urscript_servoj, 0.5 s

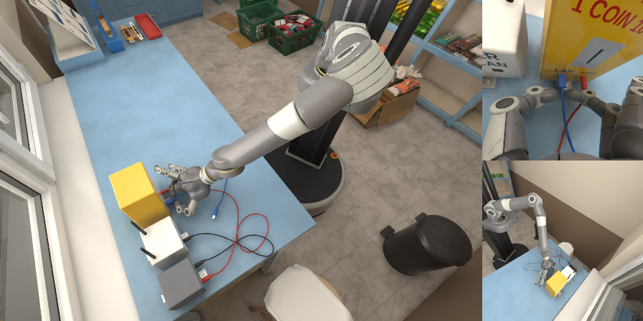R joints -20 65 -43 100 -1 -9 131, 732 -267 789, 50 -53 -68, -50 -82 27, 15, tips 0 -21 158, 30 123 159, 0 18 160, -30 124 157. Torso joints 729. Camera 896 117 1561, -46 -29 -84, -53 85 0
servoj([-0.3494, 1.1356, -0.7477, 1.7387, -0.0259, -0.1608, 2.2823])
rq_move(230)
set_thumb([0.000, -0.021, 0.158])
set_index([0.030, 0.123, 0.159])
set_middle([0.000, 0.018, 0.160])
set_ring([-0.030, 0.124, 0.157])
set_torso([0.729])

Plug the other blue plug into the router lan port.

servoj([-0.2885, 0.9042, -0.6514, 1.9700, -0.2726, -0.3498, 2.2321])
rq_move(243)
set_thumb([0.000, -0.016, 0.158])
set_index([0.030, 0.124, 0.157])
set_middle([0.000, 0.013, 0.160])
set_ring([-0.030, 0.124, 0.158])
